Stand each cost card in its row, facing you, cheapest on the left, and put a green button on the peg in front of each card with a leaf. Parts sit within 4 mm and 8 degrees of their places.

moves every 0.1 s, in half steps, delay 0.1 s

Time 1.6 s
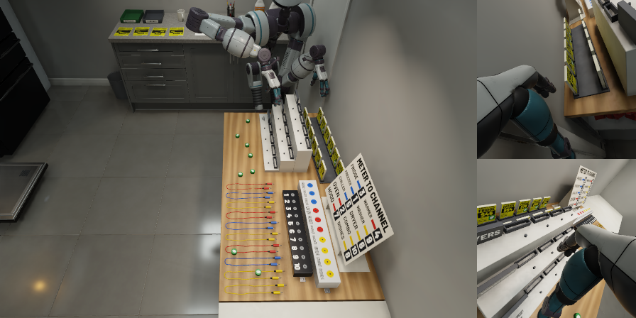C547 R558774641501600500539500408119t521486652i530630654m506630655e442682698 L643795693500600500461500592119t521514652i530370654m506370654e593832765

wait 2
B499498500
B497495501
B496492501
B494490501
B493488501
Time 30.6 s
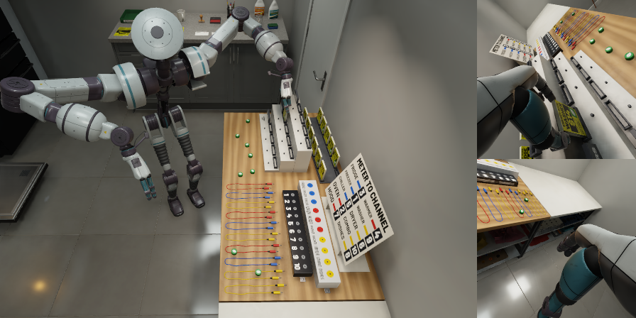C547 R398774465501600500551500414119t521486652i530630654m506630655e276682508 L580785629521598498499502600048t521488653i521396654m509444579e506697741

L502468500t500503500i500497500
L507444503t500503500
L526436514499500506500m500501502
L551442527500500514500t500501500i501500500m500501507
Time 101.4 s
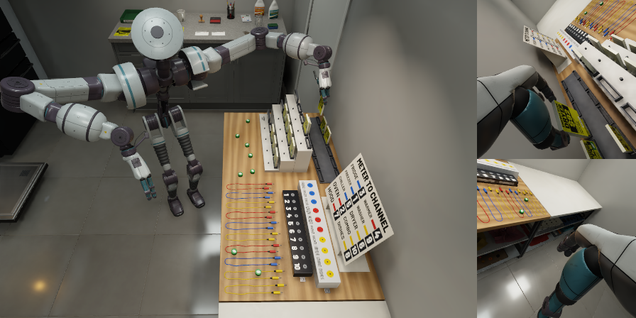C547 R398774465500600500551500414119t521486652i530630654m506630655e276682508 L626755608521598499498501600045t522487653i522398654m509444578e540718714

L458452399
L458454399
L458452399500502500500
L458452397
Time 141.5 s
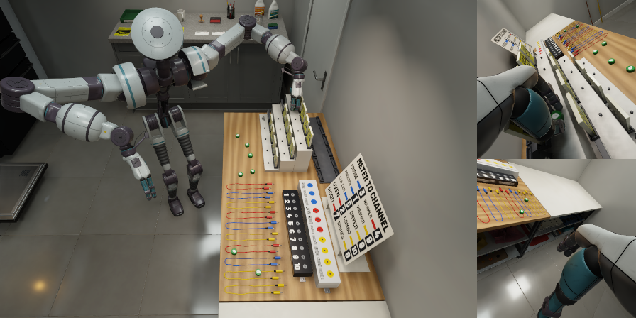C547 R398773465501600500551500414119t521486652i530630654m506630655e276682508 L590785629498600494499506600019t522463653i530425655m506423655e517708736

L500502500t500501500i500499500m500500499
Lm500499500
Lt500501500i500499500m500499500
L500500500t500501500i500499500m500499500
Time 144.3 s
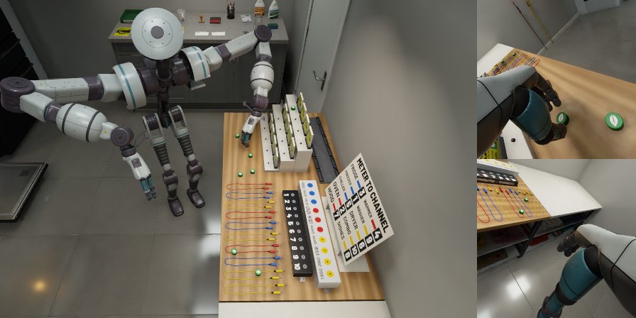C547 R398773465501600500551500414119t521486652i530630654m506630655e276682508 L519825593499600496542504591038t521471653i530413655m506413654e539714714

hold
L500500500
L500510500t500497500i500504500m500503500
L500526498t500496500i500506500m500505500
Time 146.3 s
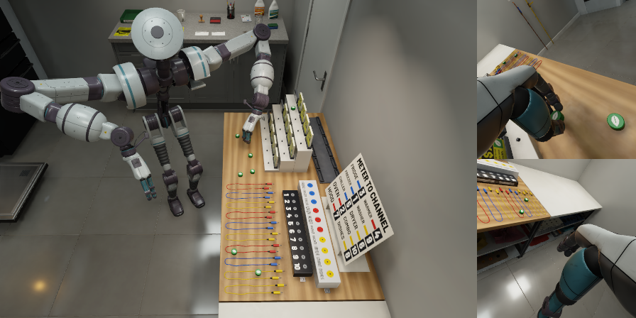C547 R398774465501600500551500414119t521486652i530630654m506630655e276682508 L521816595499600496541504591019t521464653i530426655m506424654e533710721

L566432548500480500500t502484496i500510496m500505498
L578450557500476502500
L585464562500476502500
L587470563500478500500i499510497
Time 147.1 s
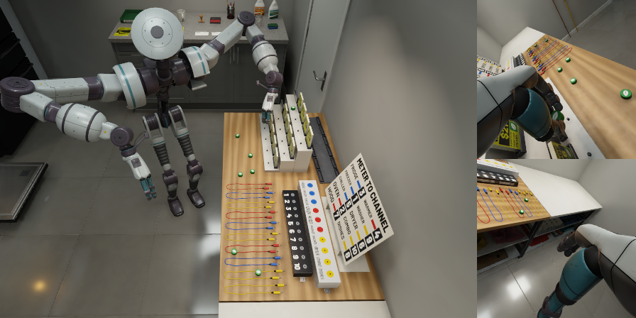C547 R398773465501600500551499414119t521486652i530630654m506630655e276682508 L552798617500600495514505599019t521464653i530426655m506425654e511703739

L582476560502480500500t501489498
L571478552502482500500
L550486537502488498500t501487497i499508497m500504498
L525492518500494498500i499509497
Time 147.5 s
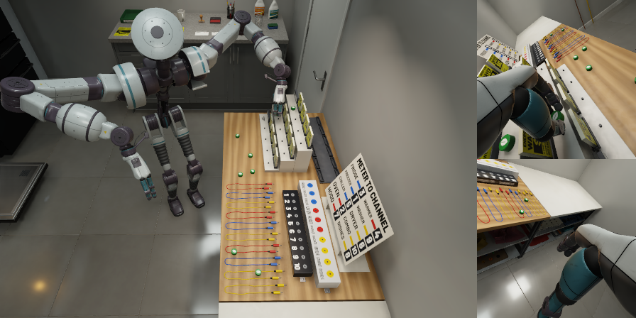C547 R398773465501600500551499414119t521486652i530630654m506630655e276682508 L568793628500600495501505600019t521465653i530426655m506424654e507703742

Lt502486496
hold
Lt502488497i500507498
L500504498t502489498m500503499
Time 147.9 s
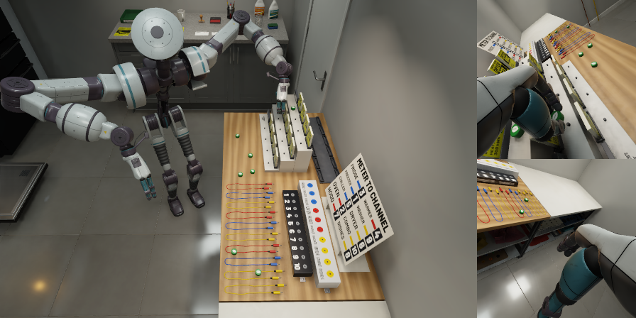C547 R398773465501600500551500414119t521486652i530630654m506630655e276682508 L569792630501600495499505600019t521464653i530426654m506424654e507703742

L499522496502498502500
L497542494505498503500
L497550496
L500546498
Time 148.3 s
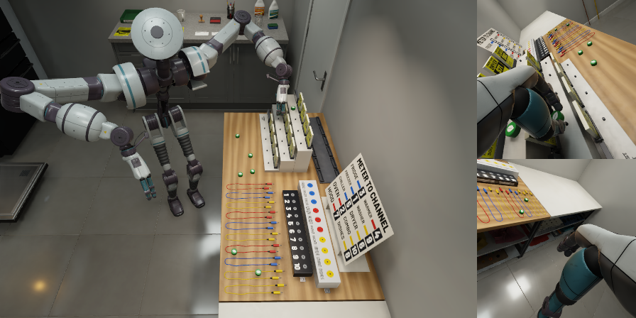C547 R398774465501600500551500414119t521486652i530630654m506630655e276682508 L569799629499600497499503600019t521464653i530426655m506424654e510703740

L500534500
L500522500
L500514502
L500514500
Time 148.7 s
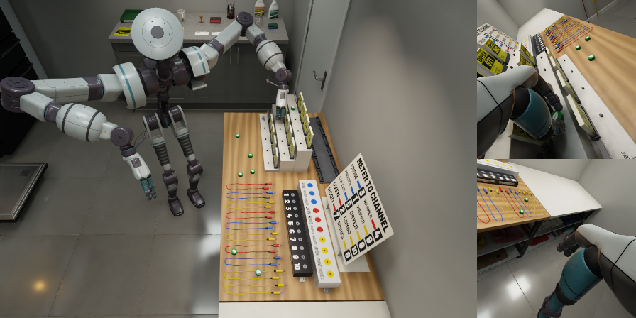C547 R398773465501600500551499414119t521486652i530630654m506630655e276682508 L569804629500600497499503600019t521464653i530426655m506424654e512704739

hold
hold
hold
L498500500
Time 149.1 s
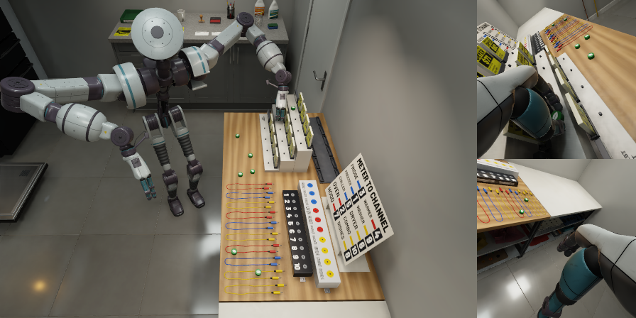C547 R398773465501600500551500414119t521486652i530630654m506630655e276682508 L569805629500600497499503600019t521464653i530426655m506424654e512704739

hold
L500500500
Lt501492498i500505498
L500502500t500497500i500502500m500501500
Lt500501500i500499500m500499500
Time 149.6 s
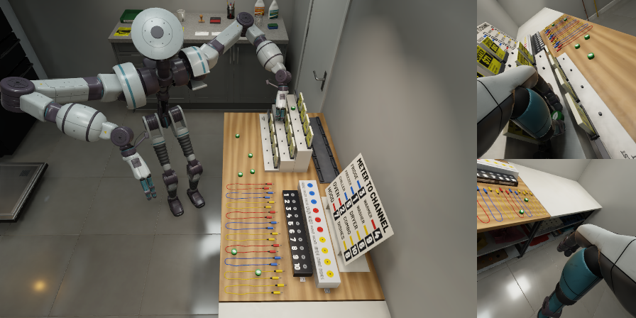C547 R398773465501600500551500414119t521486652i530630654m506630655e276682508 L569805629500600497499503600020t521465654i530425655m505424654e512704739

hold
Lt500501500i500499500m500499500
L500500500t500501500i500499500m500499500
L500494500t500503500i500497500m500497500
L498474500t501507500i500491500m500491500
L494454501t501507500i500490500m500491500
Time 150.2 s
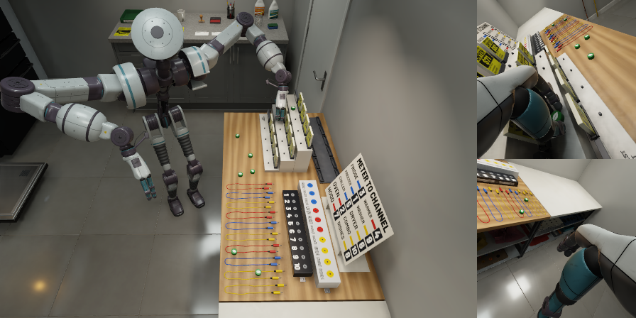C547 R398774465501600500551500414119t521486652i530630654m506630655e276682508 L569804629500600497499503600028t521469653i530421655m505420654e511704739

L475454506500504500500t501504500
L449468510500508500500t500499500
L422488516500510500500t500498500
L402502519498512500500
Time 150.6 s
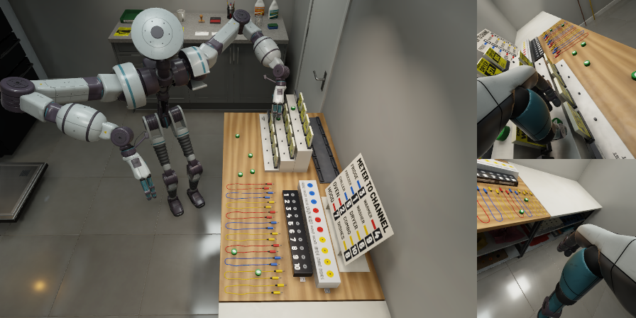C547 R398774465501600500551500414119t521486652i530630654m506630655e276682508 L560797631500600497503503600038t521471653i530413655m505413655e504701743

L396522522498516500500
L402540519498516500500
L424562516498510500500
L447574510
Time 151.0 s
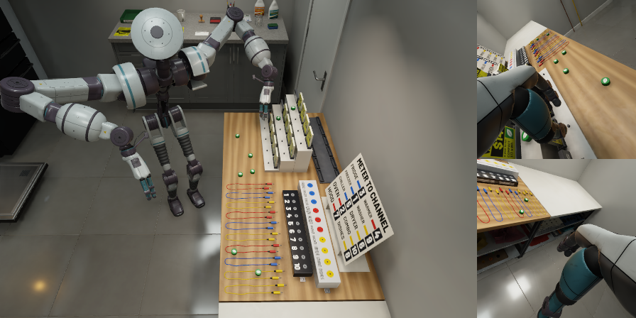C547 R398773465501600500551499414119t521486652i530630654m506630655e276682508 L540806635501600496512504599037t522471653i530413655m505413655e495700748

L473578506500502502500
L486570502
L496546501
hold
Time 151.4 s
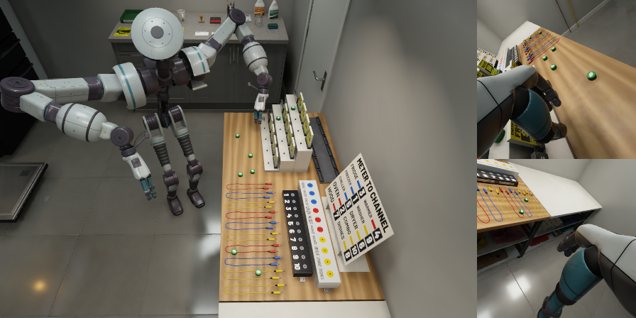C547 R398774465501600500551500414119t521486652i530630654m506630655e276682508 L537818636500600496513504599037t522471653i530413655m505413655e499703746

hold
hold
hold
B501498501
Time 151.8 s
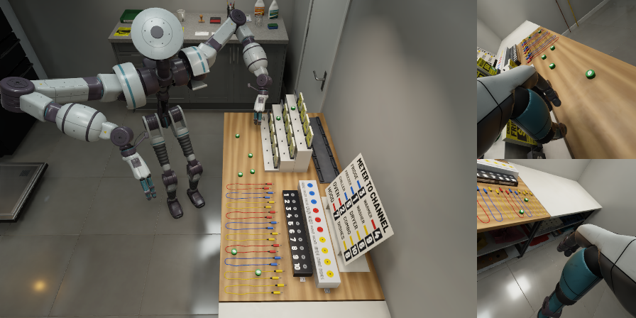C547 R398773465501600500551500414119t521486652i530630654m506630655e276682508 L537818636500600496513504599037t522471653i530413655m505413655e499703746

B504494502
B508487505
B512480508
B516474511
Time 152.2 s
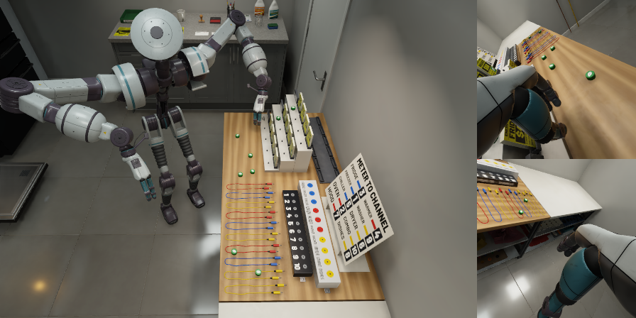C547 R398773460500600499552499415119t521486652i530630654m506630655e275682502 L534818633500600496511504599037t522471653i530413655m505413655e495703743

B519469513
B521465515
B522463516
B522463515
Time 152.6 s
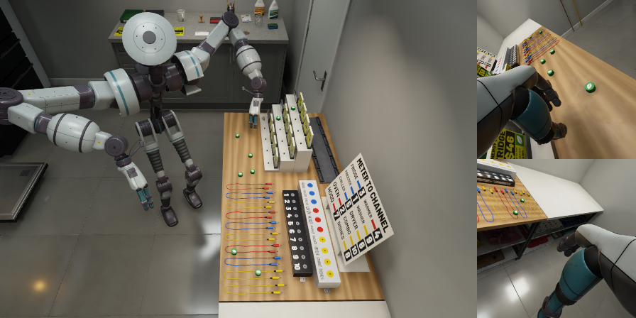C547 R397773445501600500556500417119t521486652i530630654m506630655e273682484 L525818624500600496507504600037t522471653i530413655m505413655e483703734

B521464515
B520467514
B518471512
B514477509
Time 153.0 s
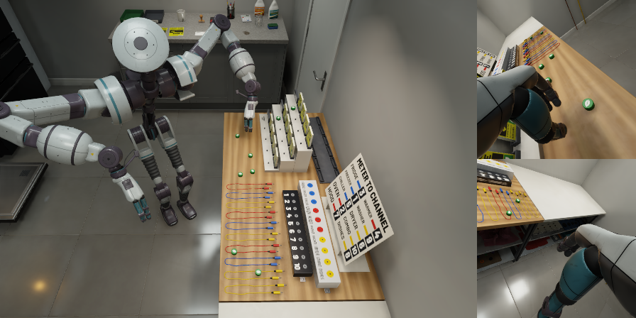C547 R396774432501600500558500419119t521486652i530630654m506630655e271682465 L518817615500600496503504600037t522471653i530413655m505413655e471703723

B510483507
B506490505
hold
hold
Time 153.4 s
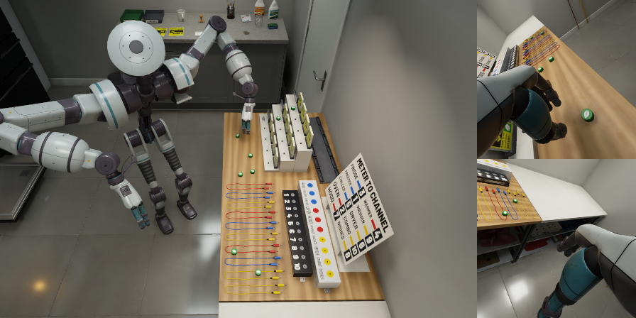C547 R396774428501600500559500420119t521486652i530630654m506630655e271682459 L516817613500600496502504600037t522471653i530413655m505413655e467703719

hold
hold
hold
hold
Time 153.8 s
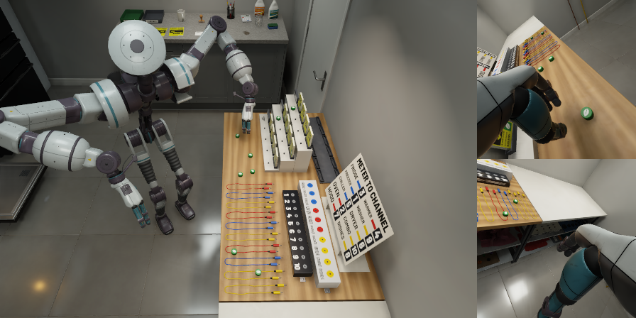C547 R397773429501600500559500420119t521486652i530630654m506630655e271682459 L517818613500600496502504600037t522471653i530413655m505413655e467703719

L472516500500504500500
L444532505500506500500
L428540507500508500500
L436534506500508498500
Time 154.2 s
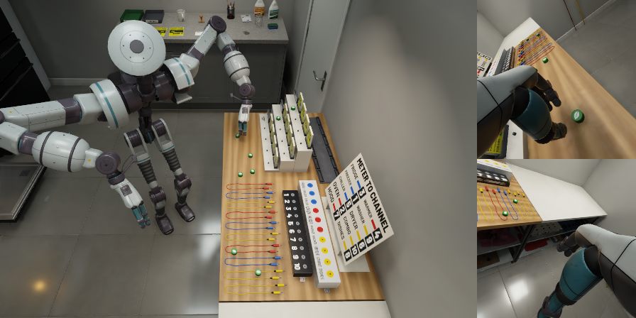C547 R397773429501600500559500420119t521486652i530630654m506630655e271682459 L508823614500600496506504600037t522471653i530413655m505413655e466703720

L460522502
hold
hold
L502500500
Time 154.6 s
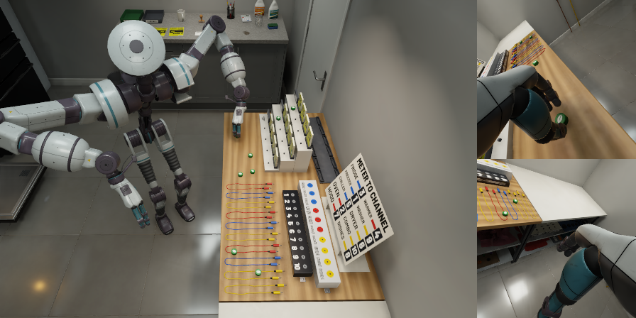C547 R397774429501600500559500420119t521486652i530630654m506630655e271682459 L503825614501600496508504600037t522471653i530413655m505413655e465703720

hold
L500510500t500496500i500504500m500504500
L502526500t500494500i500506500m500505500
L502534498m500505500
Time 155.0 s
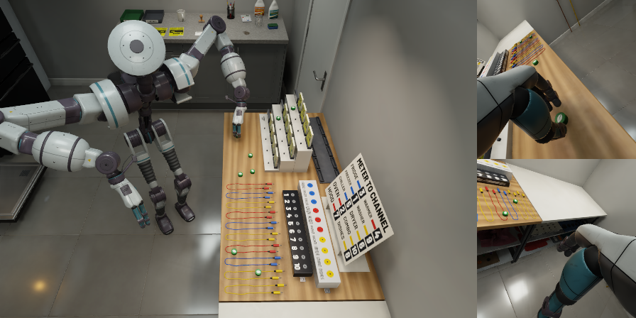C547 R396773429501600500559500420119t521486652i530630654m506630655e271682459 L503829614501600496508504600029t522467654i530417655m505417655e467704720

L502528498t500495500i500506500m500505500
L502516500t500496500i500506500m500505500
L500508502t500495500i500506500m500505500
Lt499495500i500506500m500505500
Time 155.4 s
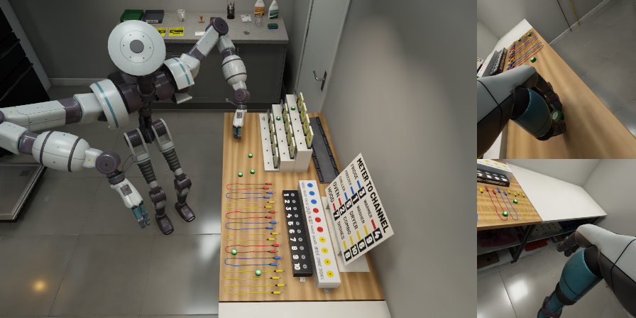C547 R396773429501600500559499420119t521486652i530630654m506630655e271682459 L503831614501600496508504600021t522463654i530423655m505422655e470705719

Lt500497499i500503499m500501499
Lt501491497i499506497m501503498
Lt502485495i499509496m501504497
Lt502483495i499510496m501505498
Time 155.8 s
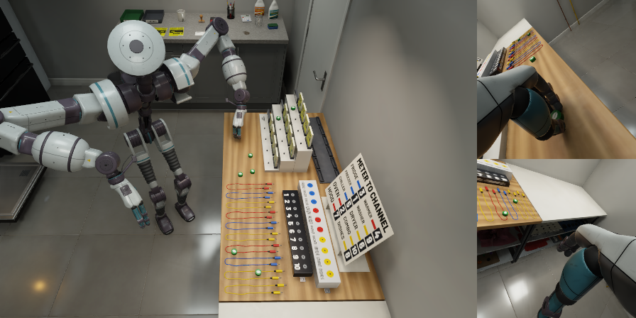C547 R397774429501600500559500420119t521486652i530630654m506630655e271682459 L503831614501600497508503600019t522463653i530425654m506423654e470705719

Li500510497
L502496498
L504478499
L523462506498498500500t501487497i499508498m500504499
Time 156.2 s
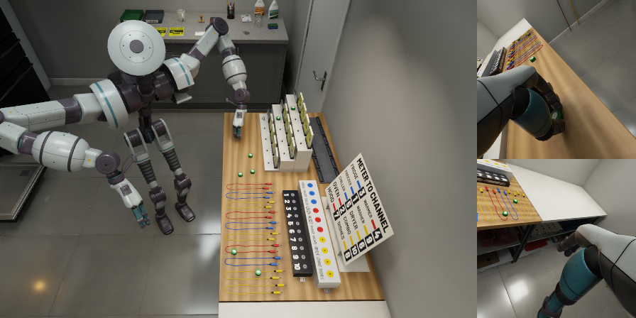C547 R397774429501600500559500420119t521486652i530630654m506630655e271682459 L504828614501600496508504600018t522462653i530425654m506422654e469704719

L549460517t501489497i499506498m500503499
L575466527500496500500i499507498m500504499
L592470530500494500500t501487496i500509497
L598472533500494500500t501489497i500508497
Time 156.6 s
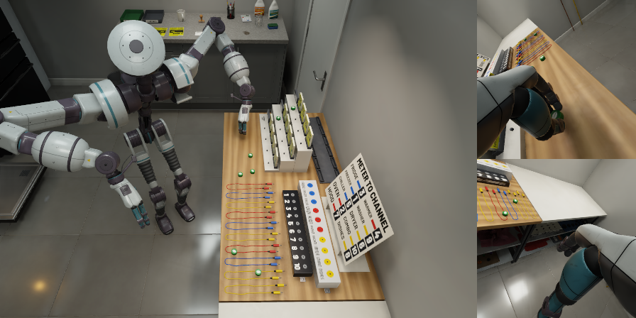C547 R396773429501600500559499420119t521486652i530630654m506630655e271682459 L516822619501600496505504600018t522462653i530424654m506422654e465706721

L600472533500494500500t501487496i500509497m500505498
L598472533500494500500t502486496i499510497
L598472533500494500500t502485496
L592474530
